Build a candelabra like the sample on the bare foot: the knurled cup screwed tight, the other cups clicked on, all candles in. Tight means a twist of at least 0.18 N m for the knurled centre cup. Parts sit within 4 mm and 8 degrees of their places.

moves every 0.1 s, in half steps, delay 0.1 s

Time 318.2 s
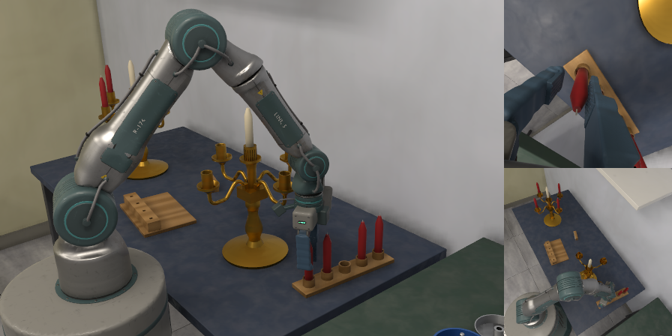C523 R525692562500600500534500594036e469552543

hold
R498496501500500500464
hold
hold
hold
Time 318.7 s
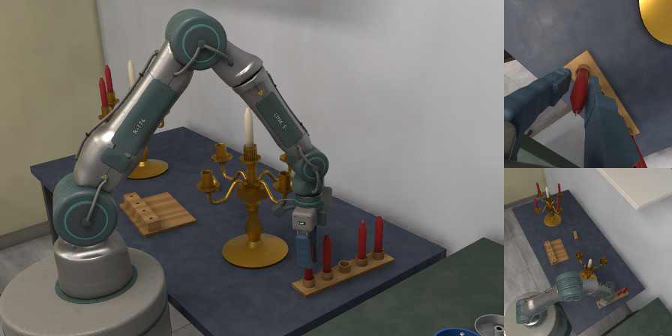C523 R525692562500600500534500594020e469552543

hold
hold
R497480499
R497462499
R497452499
R498456501
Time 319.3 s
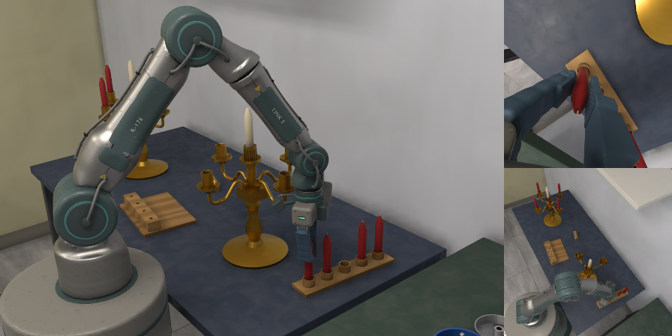C523 R525689561500600500534500594019e467550543

R498472501
R498486501
hold
hold
R498472501
R498444501
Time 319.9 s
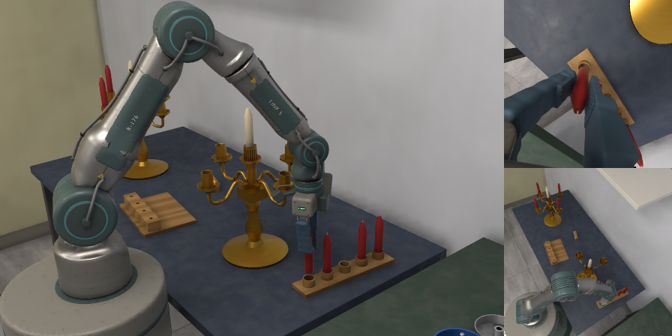C523 R525683562500600500534500594019e464548542

R497410499
R496392499
R499376504
R505374513
R515380535
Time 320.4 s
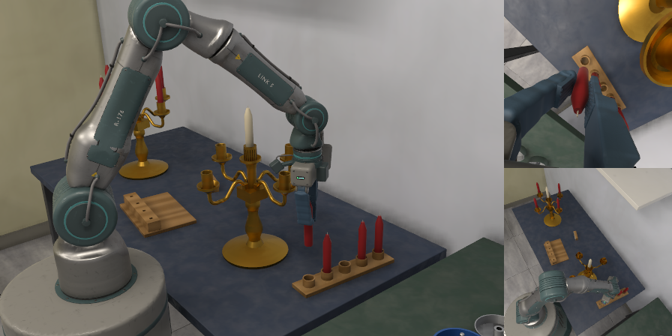C523 R525661562501600500534500594019e452540538

R524392557
R531414587
R527436607499500503500
R508450618499500504500
R485452618499500504500
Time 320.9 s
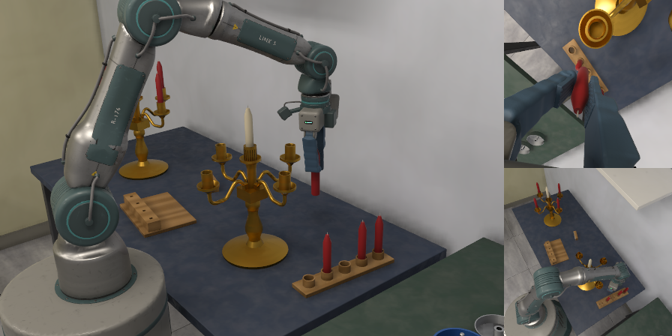C523 R531638575500600500534500594019e450540542

R470446617
R469440615501500502500
R471440610
R475448602
R474464588
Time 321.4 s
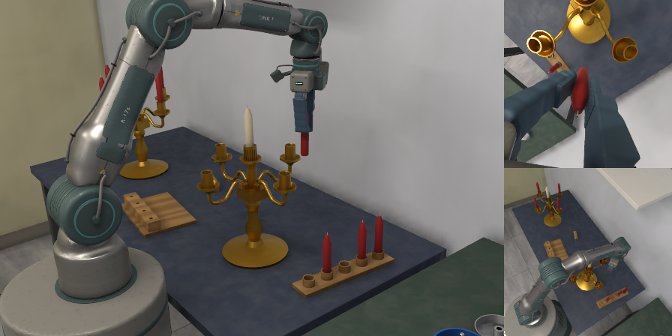C523 R526623607497600498534503594019e451544554

R476484570501500502500
R485510541
R493526517
R497522503
hold
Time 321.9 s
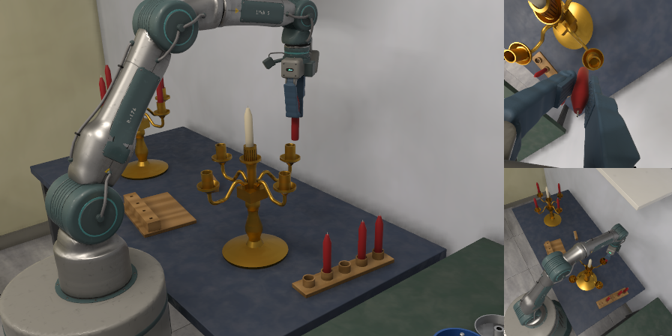C523 R522621623496600498534503594018e452548562

hold
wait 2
R499498496
R501498496
hold
R499498496
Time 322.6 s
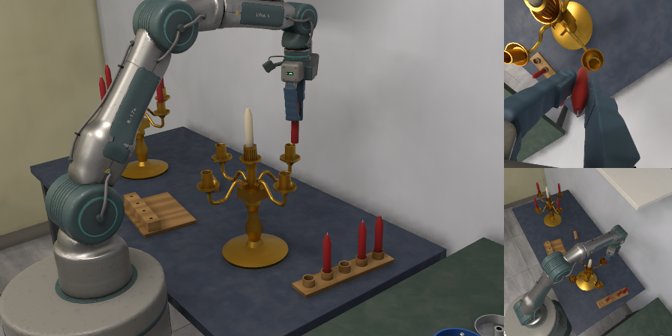C523 R522623623496600498534503594018e452548562

hold
hold
R493498509
R488502521
R484504527
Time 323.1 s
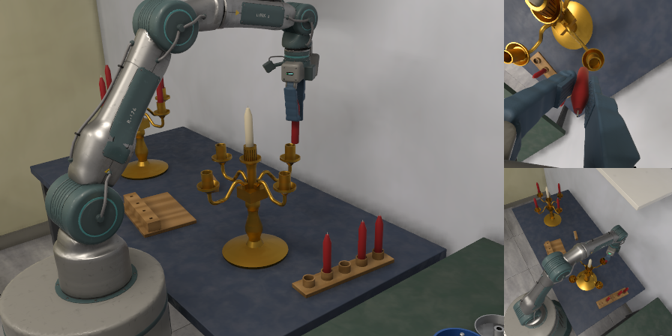C523 R522623623496600498534503594018e452548562

R485506524
R489508517
R494510506
hold
R497500499
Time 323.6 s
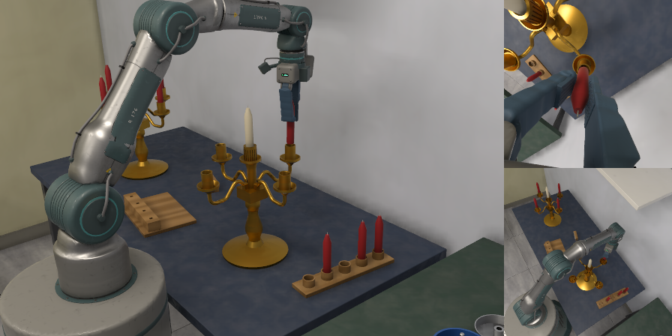C523 R519625628496600498534503594018e452549565

hold
R497498499499500498500
hold
hold
hold
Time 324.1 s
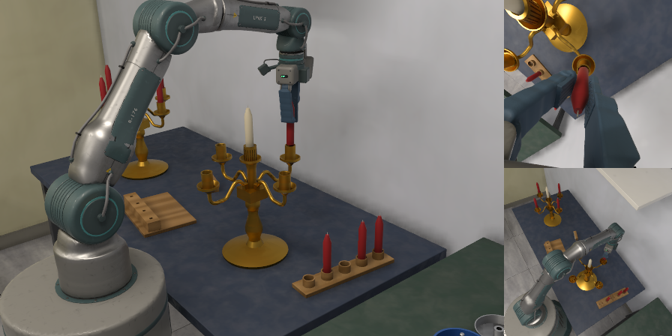C523 R519626628497600498534503594018e452549565

R499502498
R499506498
R497510497
R497510497
R497508499
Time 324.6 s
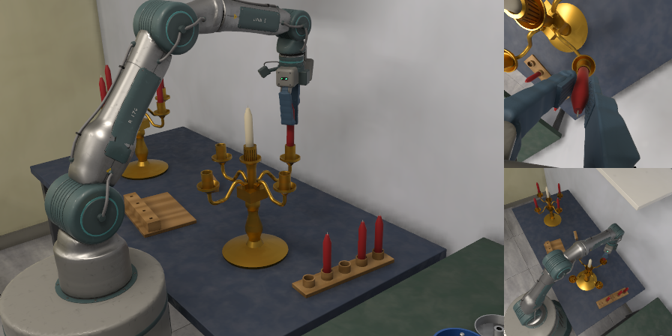C523 R519628628497600498534503594018e452549565

R499508498
R499510498
R499510498
R497510499
R497510499
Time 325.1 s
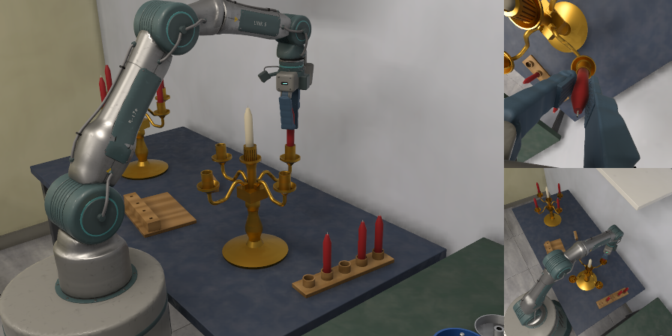C523 R519630628497600498534503594018e452549565

R497508497
hold
R499498498
hold
R499498498
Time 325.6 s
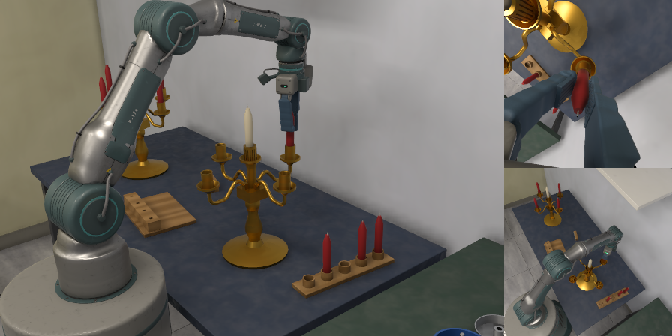C523 R519632628497600498534503594018e452549565

hold
hold
hold
R497498499500500500512
hold
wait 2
